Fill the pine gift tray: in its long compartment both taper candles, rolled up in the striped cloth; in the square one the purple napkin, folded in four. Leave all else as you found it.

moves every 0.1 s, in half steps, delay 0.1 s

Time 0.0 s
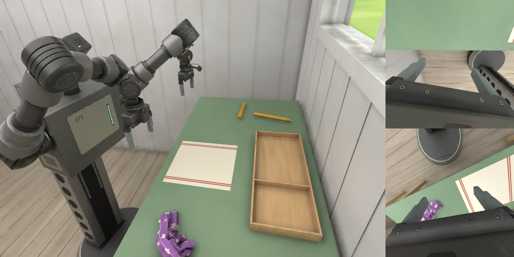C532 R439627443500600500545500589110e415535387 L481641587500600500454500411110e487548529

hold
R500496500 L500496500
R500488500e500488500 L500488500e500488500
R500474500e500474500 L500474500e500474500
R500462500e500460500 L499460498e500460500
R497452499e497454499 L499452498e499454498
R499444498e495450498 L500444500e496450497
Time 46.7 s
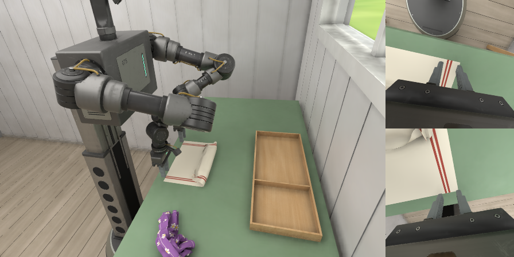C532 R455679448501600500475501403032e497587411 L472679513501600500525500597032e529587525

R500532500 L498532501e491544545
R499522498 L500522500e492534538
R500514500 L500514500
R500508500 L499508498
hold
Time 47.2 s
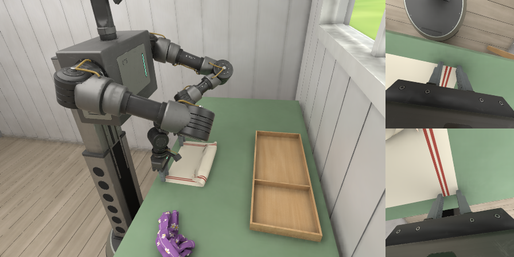C532 R454685448500600500475500403032e495593408 L471685513501600500525500597032e527596533

L500504500
hold
hold
R501506502500500500490 L499504498501500502490
R502506504500500500490 L499504498501500502490
R503506505500500500490 L500504496500500500490
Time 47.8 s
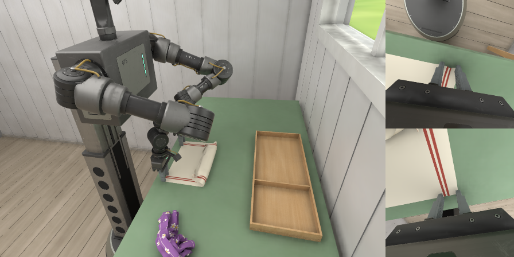C532 R454685448500600501475501403024e495593408 L471685513500600500525500597023e527596533

R502506508500500500490 L499502494500500500490
R503506510500500500490 L497502490500500500490
R503506510501500502490 L497502490500500500493
R502506508501500502494 L497502490500500500494
R502506508500500500494 L498500492500500500495
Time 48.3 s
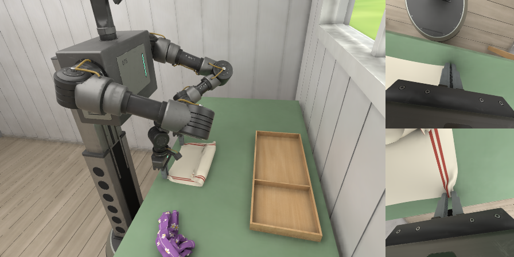C532 R455685450500600501475501403006e495593410 L471685511500600500525500597003e526597531

R502506508 L500500491
R502506508 L501500493
R502504508 L500500496
R503502505501500502500 L500498496501500502500
R506494504502500504500 L502490495
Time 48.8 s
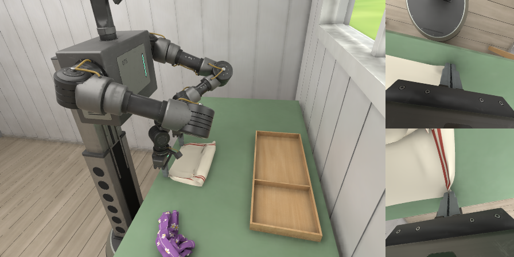C532 R455685452500600500475500403002e495593412 L470685509500600500525500597002e526597528

R507482501500500504500 L506480495500500504500
R509472500501500506500 L509472495501500506500
R511468499501500506500 L510470497502500508500
R508472498 L508474498
R505480497500500504500 L506482499502500504500
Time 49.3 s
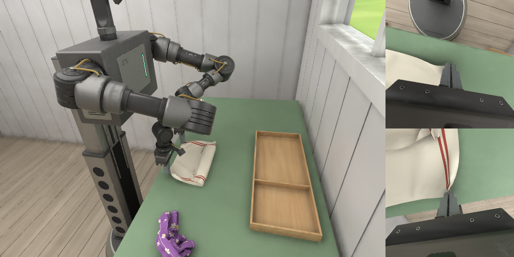C532 R457680452496600501475500403002e497588409 L472680508496600501525500597002e528591530

hold
L500496500501500502500
R500500500 L500500500
hold
hold
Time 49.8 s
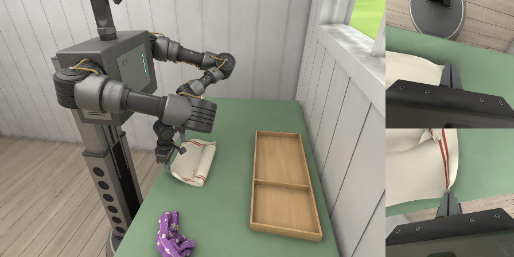C532 R458678452494600501475500403002e497586408 L473678508494600501525500597002e529588531

hold
R506490499 L506490499501500502500
R514478497502500504500 L513478498
R529460494504502507500 L526460494501500506500
R539448489503502510500 L538448490503500510500
R549440486504500512500 L549442486503500514500
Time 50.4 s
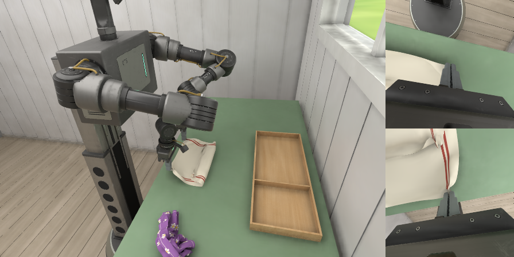C532 R460674451492600502475500403002e498581404 L475674508493600502525500597002e531583533

R556442487505500513500 L555442485503500514500
R563448486505500515500 L562448484503500514500e508426547
R568456484504500516500 L568454484504500516500e504434538
R573466481504500516500 L573464481504500516500
R575476480505500518500 L575476480505500518500
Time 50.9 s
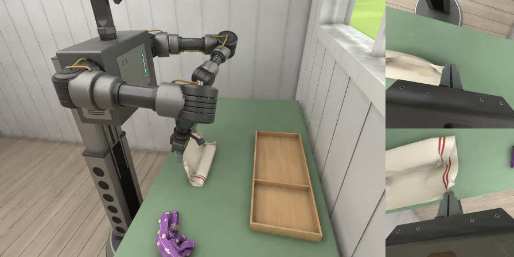C532 R475660447481598505474500403002e497566390 L489661504481598505525500597002e534565545

R580488480505500518500e496478484 L578490481505500518500
R580500480505500518500e500488500 L578502481505500518500
R578514481504500516500 L576514482504500516500
R573524481504500516500 L574522483505500515500
R563536482504500516500 L563534484505500513500
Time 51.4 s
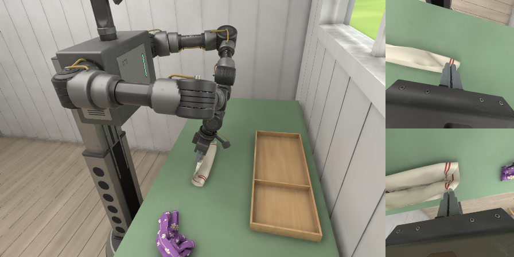C532 R494658442466594509475500403002e496562387 L508658499466594508525501597002e534561545

R557542485505502513500 L557542485505500513500
R546546490504500512500 L548548489504500512500
R538548492502500508500 L540548491503500510500
R528550493501500506500 L528550493501500506500
R521550494500500504500 L520550495500500504500
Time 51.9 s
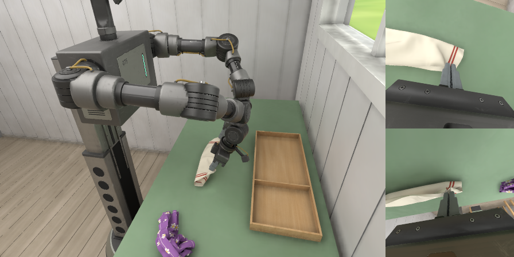C532 R507668439455588512475500403002e499570397 L522668495455588512525500597002e533568533

R514546497500500504500 L514548497502500504500
R511544499 L510542497
R505536497 L506536499
R501530497500500500500 L502530499500500500500
R500522500 L500522500
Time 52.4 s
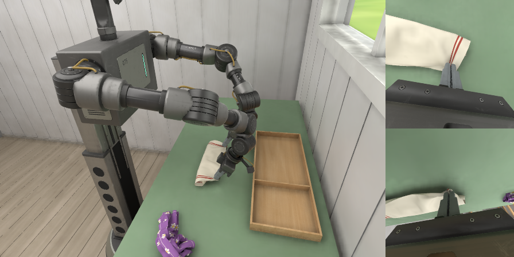C532 R511680438452587513474500403002e499579407 L526680494452587512525500597002e531578524

R501514502500500500522e495520507 L500514500500500500522e496520496
R500506500 L500506500
L500502500
hold
R500500500
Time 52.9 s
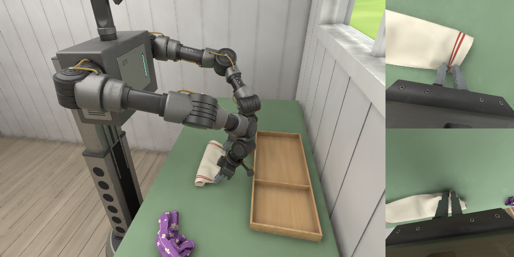C532 R511683438452587513474500403016e498583409 L526683495452587513525500597023e530581524

hold
hold
hold
R505500497501500497500 L505500497499500498500
R512500496499500494500 L512500496499500494500
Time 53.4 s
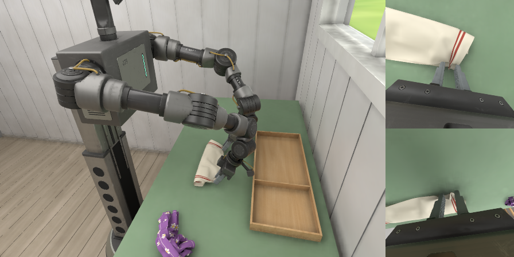C532 R511683438452587513474500403024e498583409 L526683494452587512525500597024e530581524

R523500493496500488500 L523500493497500490500
R532500493496500484500 L531498491496500484500
R534494492495500482500 L536492491495500480500
R529486492494500479500 L532484493495500478500
R522470491494500474500 L524472495495498476500
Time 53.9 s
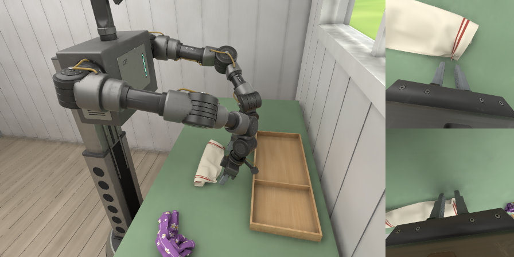C532 R517682436462592510474500403024e498581406 L532682492462592510525500597024e531579525

R514456488494500471506 L512458494494496471515
R501446475493502472500 L500452491494486471500
R488444459494504474500 L487456487495476473527
R478442439494506479500 L476462483497464477500
R471444425495508480500 L469466478501454479515
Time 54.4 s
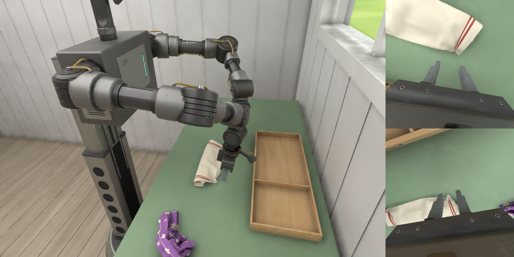C532 R519671430485599505473500404030e497570390 L533673490484599503514499599051e534570537

R465446421495508482500 L465470475502450481500
R459450420496508484500 L463474476502448481500
R449458430496506488500e455458420 L461480475501446484500e500500496
R434468437497506495500 L457488472502444490508e499502471
R421480446500504500500 L457496472501442497500
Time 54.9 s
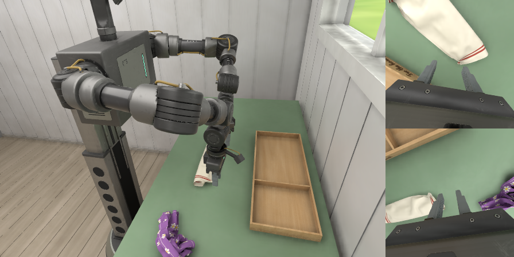C532 R508659411499600501467501406030e487558366 L524666484499600500470500595068e534569538

R411486449500504504500 L458500470500440500500
R408490450501504506500 L458502470500438500500
R405490454502502508500 L457502468500438500511e494496449
R405490454504502507500 L455504469500438500500e494492449
R405490454504502507500 L455502469500438500500
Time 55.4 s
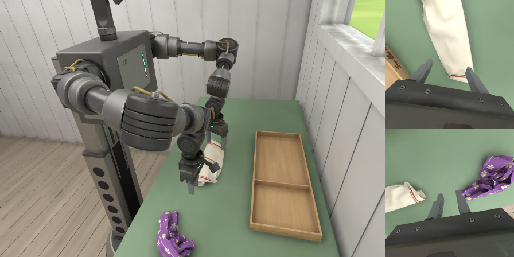C532 R486655399496600502464501407030e474555349 L514666477500600500427500568080e533571530

R409490454503504505500 L456502471500440500500e491508455
R414490458501504506500 L461502471500444500500e491494451
R432494467501502506500 L469502480500456500500e493494463
R455496478 L479500486501470502500e495496476
R479498490 Le496500488
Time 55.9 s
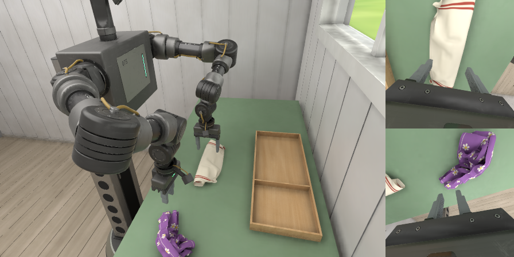C532 R466653389491600505461501408030e457555336 L504667470500600500404500530080e531570518

L497502499500494500500
hold
hold
hold
L500508500
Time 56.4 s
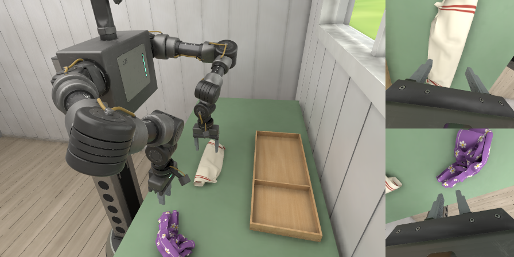C532 R464653388491599504462501408030e455555335 L503667470500600500403500525080e530571517

L501520502
L501540502
L498552501
L498554501
L498552501
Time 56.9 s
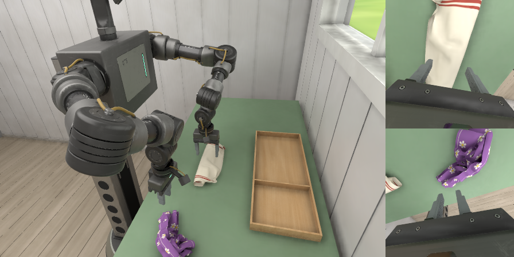C532 R465653388491599504462501408030e455555335 L503675470500600500403500525080e529576517

L500544500
L500536500
L500522500
L500514500500500500493
L498506501
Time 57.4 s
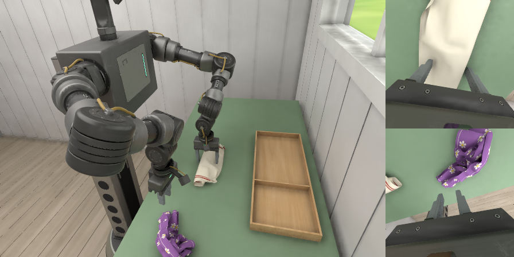C532 R465653388491599504462501408030e455555335 L503684470500600500403500525080e528584517

L498502501500500500493
L496498502
L496500502500500500493
L494500501
L494500501500500500493
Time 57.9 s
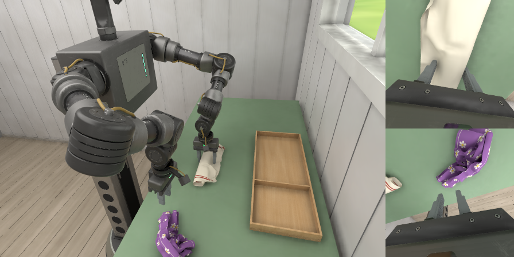C532 R464653388491599504462501408030e455555335 L503685470500600500403500525061e527585517

hold
L496500502500500500497
hold
L498500501500500500493
hold
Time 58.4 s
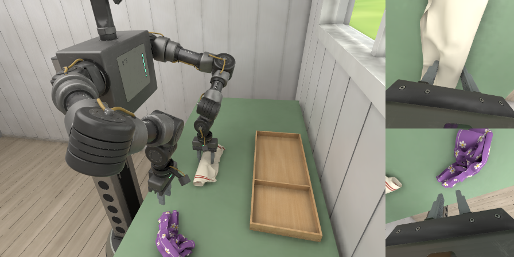C532 R464653388491599504462501408030e455555335 L502685470500600500403500525047e527585516

L500500500500500500493
hold
L500500500500500500493
hold
L500502500500500500493
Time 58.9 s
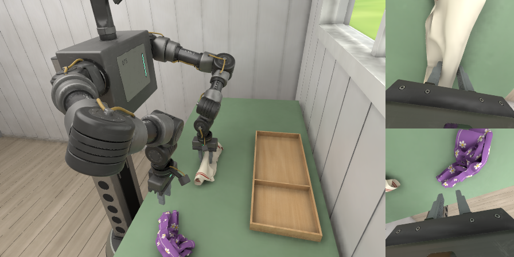C532 R464653388491599504462501408030e455555335 L502684470500600500403500525036e527585516

hold
L500500500500500500493
hold
L500500500500500500493
hold
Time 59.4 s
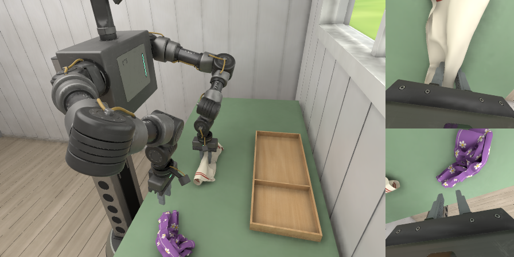C532 R464653388491599504462501408030e455555335 L502685470500600500403500525025e527585516

hold
L500500500500500500504
L501496502
L503490501
L509480500
L516472501
L533470508
L555480515e514468529
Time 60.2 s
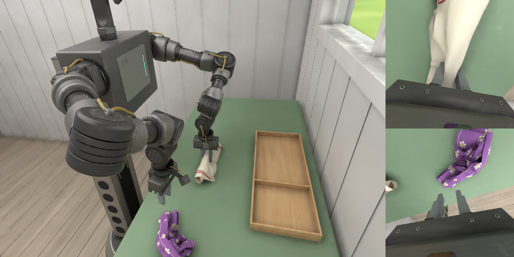C532 R464653388491599504462501408030e455555335 L503681470500600500403500525025e528583517

L573488519
L582496524
L584498525
L584498525
L584498525
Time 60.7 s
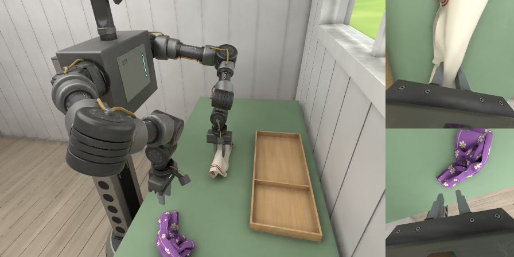C532 R465653388491599504462501408030e455555335 L520679475500600500403500525025e531577525

L583498523497500499500
L580496520e505486511
L573494512
L566492502
L555494493
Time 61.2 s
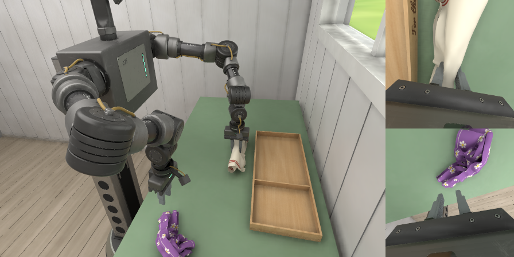C532 R465653389491599504462501408030e455555335 L541678480500600499403500525025e532574530

L548490489
L541484488
L540480491500500496500
L539480489498500492500
L544484489497500486500
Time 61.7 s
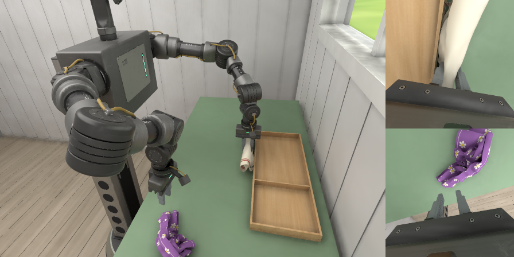C532 R465653388491599504462501408030e455555335 L552676478500600499403500525025e532573525

L552490487495500480500
L560496485495500476500
L563498486495500476500
L562500484494500474500
L559504484494500474500e497508495
